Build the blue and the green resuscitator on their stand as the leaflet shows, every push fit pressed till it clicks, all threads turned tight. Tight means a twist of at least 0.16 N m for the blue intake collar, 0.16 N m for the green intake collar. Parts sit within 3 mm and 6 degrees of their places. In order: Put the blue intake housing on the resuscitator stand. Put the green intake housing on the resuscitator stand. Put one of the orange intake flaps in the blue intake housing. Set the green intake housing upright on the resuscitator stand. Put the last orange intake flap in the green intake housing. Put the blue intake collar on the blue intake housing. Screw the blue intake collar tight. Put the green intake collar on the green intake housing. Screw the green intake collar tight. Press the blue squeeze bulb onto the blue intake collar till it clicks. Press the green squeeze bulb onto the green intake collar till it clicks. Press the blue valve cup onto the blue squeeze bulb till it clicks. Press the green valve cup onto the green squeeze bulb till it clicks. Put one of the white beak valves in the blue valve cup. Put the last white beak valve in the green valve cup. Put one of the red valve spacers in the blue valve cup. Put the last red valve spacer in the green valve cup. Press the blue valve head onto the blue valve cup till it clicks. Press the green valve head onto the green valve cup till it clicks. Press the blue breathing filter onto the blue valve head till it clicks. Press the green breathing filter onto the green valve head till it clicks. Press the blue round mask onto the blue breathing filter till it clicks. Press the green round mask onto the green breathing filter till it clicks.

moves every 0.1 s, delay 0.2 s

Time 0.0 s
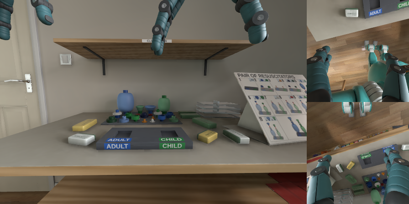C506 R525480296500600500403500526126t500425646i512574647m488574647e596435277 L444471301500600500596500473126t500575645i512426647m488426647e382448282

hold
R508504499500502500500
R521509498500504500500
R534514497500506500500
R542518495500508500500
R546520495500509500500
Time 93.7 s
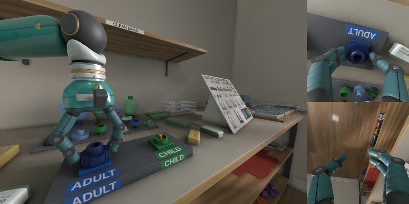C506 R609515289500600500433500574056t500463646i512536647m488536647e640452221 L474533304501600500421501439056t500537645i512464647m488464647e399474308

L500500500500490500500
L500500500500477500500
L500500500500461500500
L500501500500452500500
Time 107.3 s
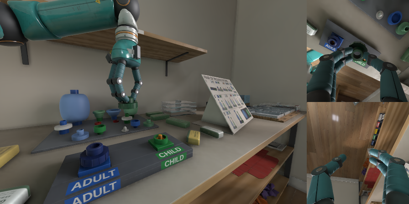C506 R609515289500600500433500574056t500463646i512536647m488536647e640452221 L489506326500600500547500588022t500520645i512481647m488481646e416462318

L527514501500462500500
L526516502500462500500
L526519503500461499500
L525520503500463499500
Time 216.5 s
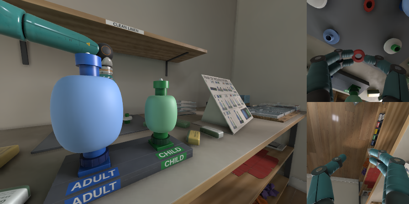C506 R609515289500600500433499574056t500463646i512536647m488536647e640453221 L456521358500600500550500587022t500522630i512483631m488483631e403455308

L502467458499477500500e486484481
L502462462499475500500
L501456469499472500500
L500453474499470500500
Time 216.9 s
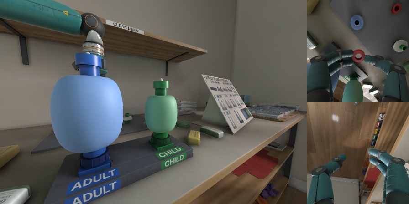C506 R609515289500600501433499574056t500463646i512536647m488536647e640453221 L457507338500600501520499598022t500522630i512483631m488483631e394449299

L501450478499468499500
L505451480499465499500
L512458479499463500500
L521468477499463500500e514483505
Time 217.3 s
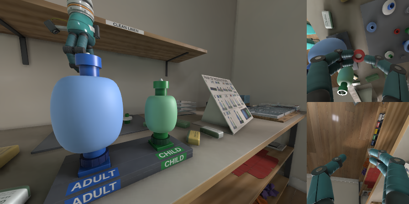C506 R609515289500600500433500574056t500463646i512536647m488536647e640453221 L457486327501600501473500596022t500522630i512483631m488483631e391444294

L531484474499464500500e518482508
L537498471499467500500
L533507475499476500500
L525510482499484500500
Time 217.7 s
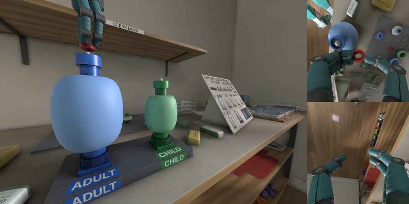C506 R609515289500600500433500574056t500463646i512536647m488536647e640453221 L468475316500600500427500568022t500522630i512483631m488483631e397437296

L514507490500492499500
L505502497500497499500
hold
L500500500
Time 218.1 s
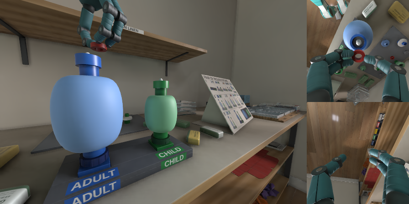C506 R609515289500600500433500574056t500463646i512536647m488536647e640452221 L477478309500600500414500551022t500522630i512483631m488483631e404434300

hold
hold
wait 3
L495502492
L491503485500500501500
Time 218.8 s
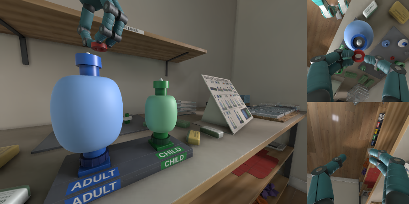C506 R609515289500600500433500574056t500463646i512536647m488536647e640452221 L477478309500600500414500551022t500522630i512483631m488483631e404434300

L493506487
L496509493
L498510498
L500509500
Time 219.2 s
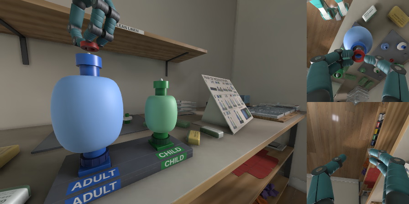C506 R609515289500600501433499574056t500463646i512536647m488536647e640453221 L474480304500600500414500551022t500522630i512483631m488483631e401434298

L500509500
L500508500
L500505500
hold
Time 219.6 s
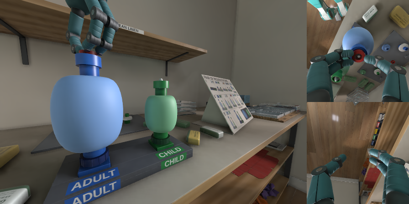C506 R609515289500600500433500574056t500463646i512536647m488536647e640452221 L474484304499600500414500551022t500522630i512483631m488483631e400436298

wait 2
Lt500498499i500502499m500502499
Lt500501500i500501500m500501500
Lt500502500i500498500m500498500
Lt500503500i500497500m500497500
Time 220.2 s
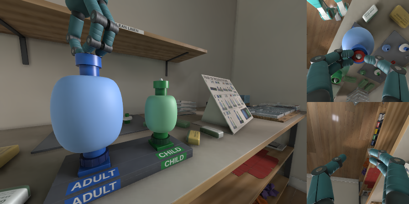C506 R609515289500600500433500574056t500463646i512536647m488536647e640452221 L474485304499600500414500551022t500522630i512483631m488483631e400436298

Lt500506500i500491500m500491500
Lt500506500i500490500m500490500
Lt500504500
hold
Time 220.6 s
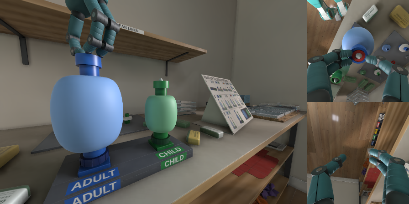C506 R609515289500600500433500574056t500463646i512536647m488536647e640452221 L474485304499600500414500551031t500527630i512478631m488478631e400436298

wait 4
Li500500499
hold
hold
hold
L499487503500498500500i500499500m500499499
L496474508500495500500
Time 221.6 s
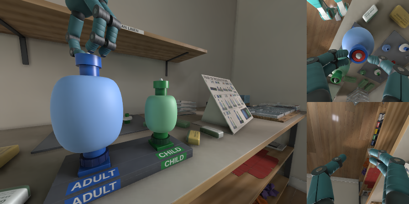C506 R609515289500600500433500574056t500463646i512536647m488536647e640452221 L474485304499600500414500551040t500530630i512472630m488472631e400436298

L490475520500487500500e498494494
L483484532500481500500
L478500537500483500500
L476518536500489500500
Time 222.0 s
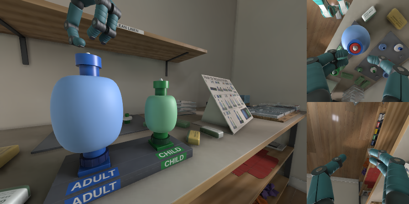C506 R609515289500600501433499574056t500463646i512536647m488536647e640452221 L472477308500600500409500542041t500529630i512472630m488471630e400434297

L478533531501494500500
L480541525501495501500
L482544521501493500500
L484546520501490500500
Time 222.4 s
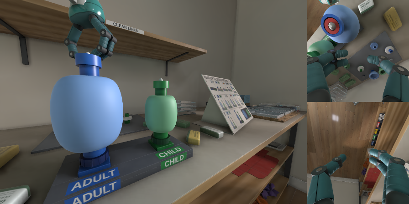C506 R609515289500600500433499574056t500463646i512536647m488536647e640452221 L462483324500600499403500524041t500529630i512472630m488471630e395440295

L484545522500489500500
L484542526500490500500
L482538531501492500500e501506504
L482533536501493500500e504505507
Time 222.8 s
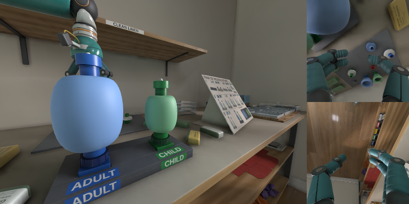C506 R609515289500600501433499574056t500463646i512536647m488536647e640452221 L455503333500600499401500511041t500529630i512472630m488471630e391446294

L482528540501495500500
L481526542
L481522544
L481519545
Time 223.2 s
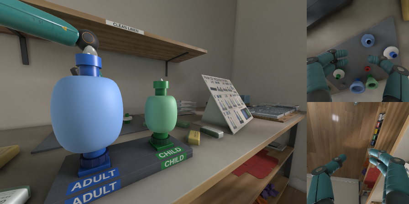C506 R609515289500600501433499574056t500463646i512536647m488536647e640453221 L447519349500600499400500500041t500529630i512472630m488471630e393450298

L481517545501501500500
L482515544501502500500
L485512538501503500500
L489508529
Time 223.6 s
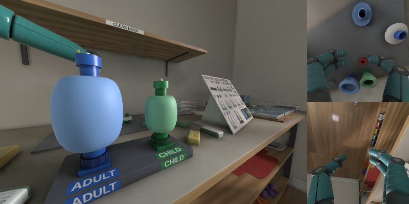C506 R609515289500600500433500574056t500463646i512536647m488536647e640453221 L438528369500600499400500500041t500529630i512472630m488471630e400455306

L495504516
L499501506
hold
hold
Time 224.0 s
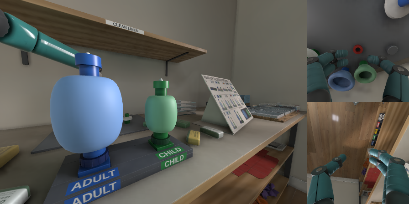C506 R609515289500600500433500574056t500463646i512536647m488536647e640452221 L433532381500600500400500503041t500529630i512472630m488471630e407460312

hold
hold
L500510501
L500521502499501500500
L500525501
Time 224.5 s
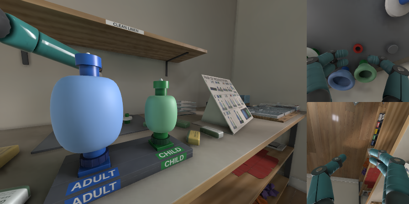C506 R609515289500600500433500574056t500463646i512536647m488536647e640453221 L433532382500600500400500503041t500529630i512472630m488471630e408460313

L500521501
L501516500
L501511500
L499506500
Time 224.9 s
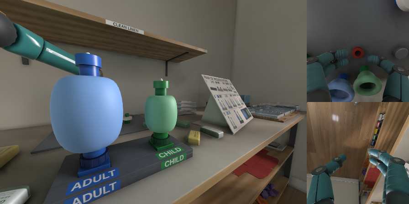C506 R609515289500600500433500574056t500463646i512536647m488536647e640452221 L433542382500600499400500504041t500529630i512472630m488471630e409464314

L499502500
hold
Lt500495500i500504500m500504500
Li500505500m500505500
